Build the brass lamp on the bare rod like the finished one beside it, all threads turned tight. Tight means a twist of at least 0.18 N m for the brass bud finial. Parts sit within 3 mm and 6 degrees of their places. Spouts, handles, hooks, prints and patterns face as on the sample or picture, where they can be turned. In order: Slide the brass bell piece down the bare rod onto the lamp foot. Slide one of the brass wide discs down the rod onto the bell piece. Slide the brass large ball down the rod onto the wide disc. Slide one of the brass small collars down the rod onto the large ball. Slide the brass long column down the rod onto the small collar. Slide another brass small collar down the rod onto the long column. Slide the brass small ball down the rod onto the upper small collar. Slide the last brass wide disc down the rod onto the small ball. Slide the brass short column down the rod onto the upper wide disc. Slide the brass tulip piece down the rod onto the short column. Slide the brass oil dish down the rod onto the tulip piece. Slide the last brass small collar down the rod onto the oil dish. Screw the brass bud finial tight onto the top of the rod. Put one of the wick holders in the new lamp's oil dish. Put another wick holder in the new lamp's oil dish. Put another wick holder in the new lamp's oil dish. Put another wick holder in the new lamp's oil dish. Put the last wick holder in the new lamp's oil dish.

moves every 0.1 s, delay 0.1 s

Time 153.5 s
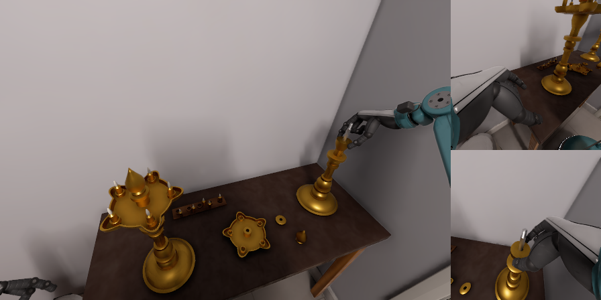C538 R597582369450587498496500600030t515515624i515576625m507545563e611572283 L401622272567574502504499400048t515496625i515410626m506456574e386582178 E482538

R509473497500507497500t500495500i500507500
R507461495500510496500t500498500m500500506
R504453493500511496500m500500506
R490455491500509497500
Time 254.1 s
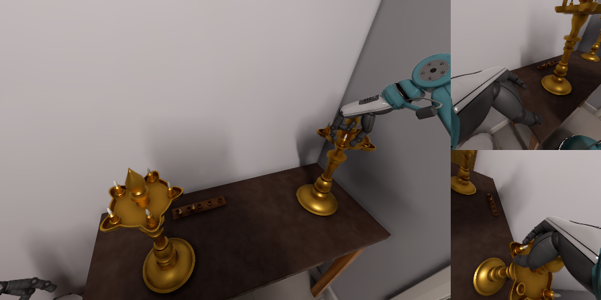C538 R586575358500600500418500558018t515523625i515571626m506543572e615560285 L401622272567574502504499400048t515496625i515410626m506456574e386582178 E482538

Rm500500502
R500499500
hold
R500498500
R500497500
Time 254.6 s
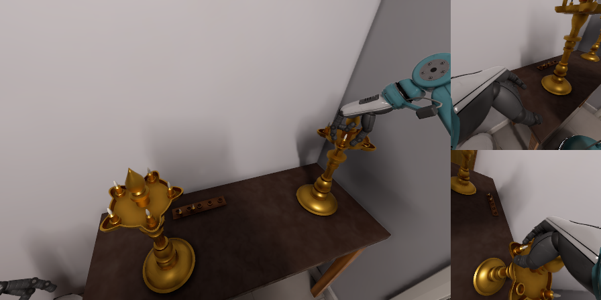C538 R586574358500600500418500558019t515523625i515571626m506543574e615560285 L401622272567574502504499400048t515496625i515410626m506456574e386582178 E482538

R500492500
R500486500
R497479499499501501500
R492473496497503502500
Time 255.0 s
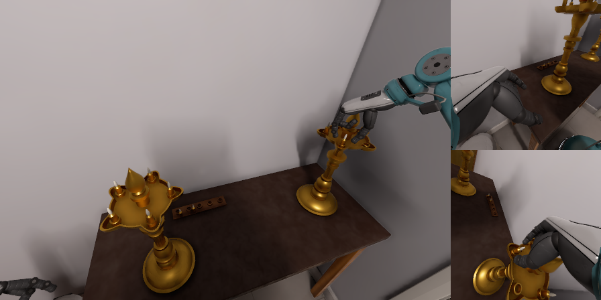C538 R586570358500600500418500558019t515523625i515571626m506543574e614558287 L401622272567574502504499400048t515496625i515410626m506456574e386582178 E482538

R480479495496505503500
R464495495496506503500
R454512496497506502500
R453522497498506502500
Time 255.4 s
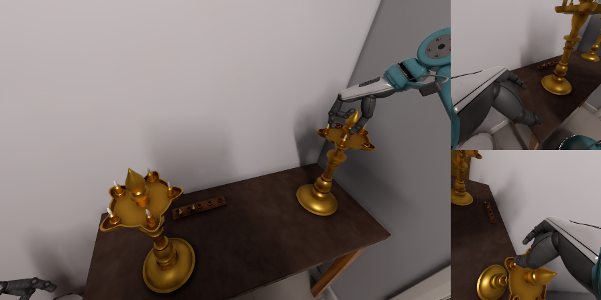C538 R574564356496600495423500564019t515523625i515571626m506543574e611559290 L401622272567574502504499400048t515496625i515410626m506456574e386582178 E482538

R454526498499505502500
R455528499500503501500
R456530499500502500500
R456530499500502500500
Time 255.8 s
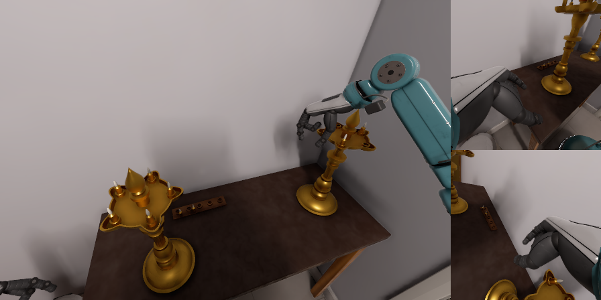C538 R555576355495600494427500568019t515523625i515571626m506543574e605567292 L401622272567574502504499400048t515496625i515410626m506456574e386582178 E482538

R457531500501502500500
R457531500
R457532500501501500500
R457532500
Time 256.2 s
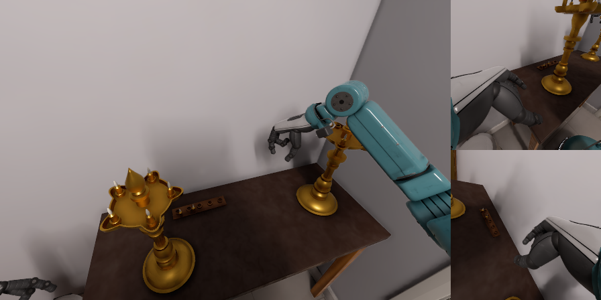C538 R536589355495600495429500570019t515523625i515571626m506543574e596576294 L401622272567574502504499400048t515496625i515410626m506456574e386582178 E482538

R458532500
R458532500501500499500
R458533500
R458533500
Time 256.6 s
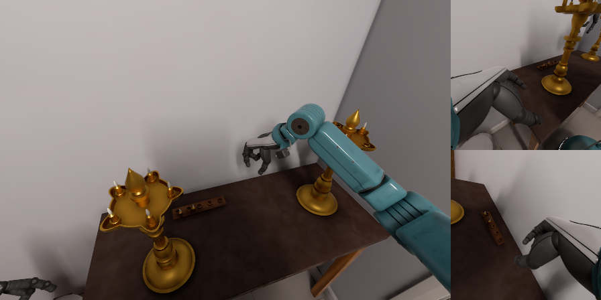C538 R518603355496600495429500570019t515523625i515571626m506543574e585583296 L401622272567574502504499400048t515496625i515410626m506456574e386582178 E482538

R459533500501500499500
R459533500502499499500
R459533500
R459534500502499499500
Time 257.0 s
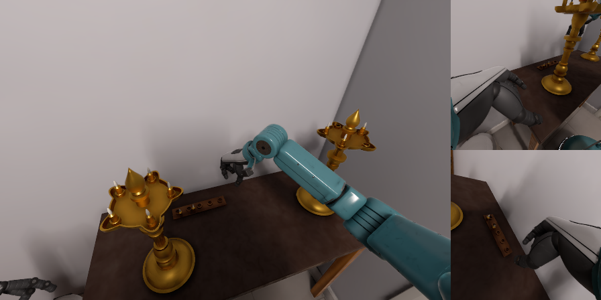C538 R501617356498600497428500570019t515523625i515571626m506543574e571589297 L401622272567574502504499400048t515496625i515410626m506456574e386582178 E482538

R459534500
R459533500502499499500
R461532500
R465529499502499500500
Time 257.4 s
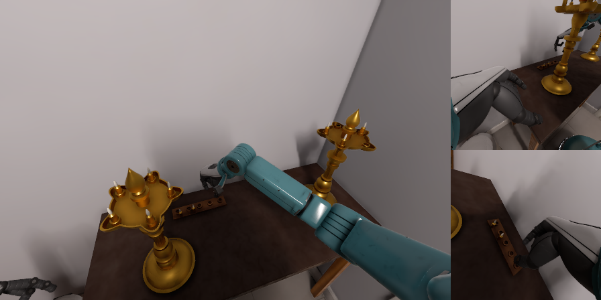C538 R483631356499600499427500569019t515523625i515571626m506543574e556592296 L401622272567574502504499400048t515496625i515410626m506456574e386582178 E482538

R473523499501499500500
R481517500501499500500
R489510500
R495504500
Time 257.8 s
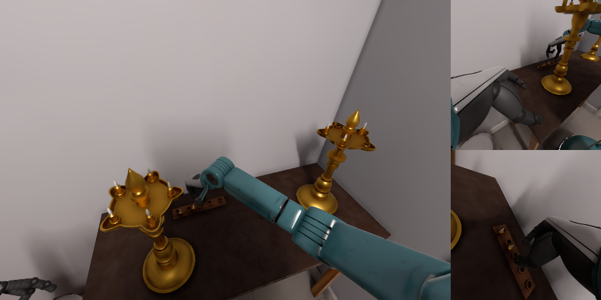C538 R473641356500600500426500568019t515523625i515571626m506543574e547592295 L401622272567574502504499400048t515496625i515410626m506456574e386582178 E482538

hold
hold
hold
R496511499t500506500i500494500
R493521498500500499500
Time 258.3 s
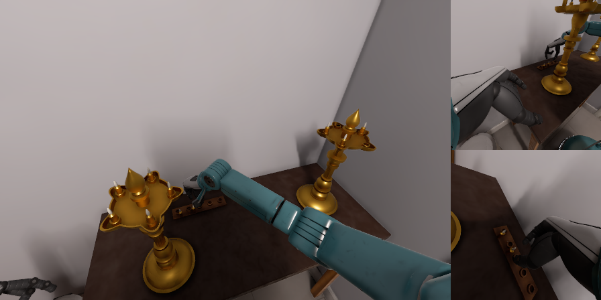C538 R472641356499600500427499568018t515523625i515571626m506543574e546592295 L401622272567574502504499400048t515496625i515410626m506456574e386582178 E482538

R493522498t500506500i500494500
R496517499t500505500i500494500
R498512499t500505500i500493500
R499508500t500505500i501493500
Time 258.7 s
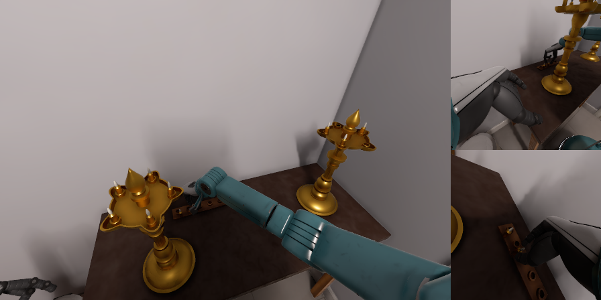C538 R469650355500600500426500568007t515531625i516563626m506543574e542592294 L401622272567574502504499400048t515496625i515410626m506456574e386582178 E482538

R500504500t500505500i501493500
Rt500503500i501493500
Rt500504498i500495498
Rt500508497i501492496m500500497
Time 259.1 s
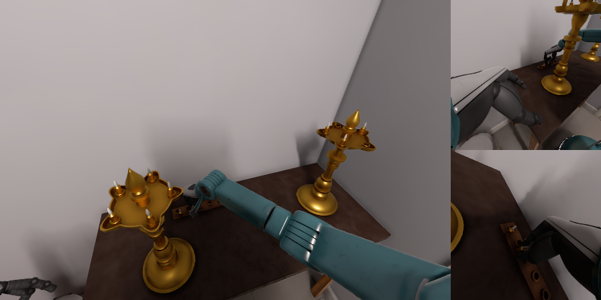C538 R469651355500600500426500568002t515533625i516557627m506543574e542593293 L401622272567574502504499400048t515496625i515410626m506456574e386582178 E482538

Rt501512496i502490495
Rm500500497
Rm500500497
Rm500500497
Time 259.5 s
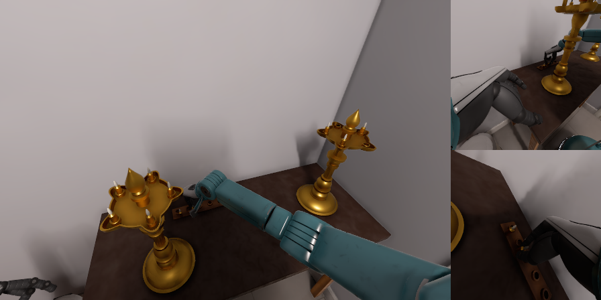C538 R469651355500600500427500568001t515534624i517557625m506543571e542593293 L401622272567574502504499400048t515496625i515410626m506456574e386582178 E482538

Rm500500497
hold
Rt502511497m500500497
hold
R500499500m500500497
